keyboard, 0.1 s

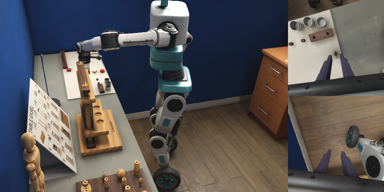R 190 1261 1943, 0 100 0, -4 0 -100, 36. L -319 864 1441, 0 100 -1, 20 0 -98, 28. Base. Camera 1728, 1 54 84, 100 -3 0

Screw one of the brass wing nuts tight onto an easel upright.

L> f3
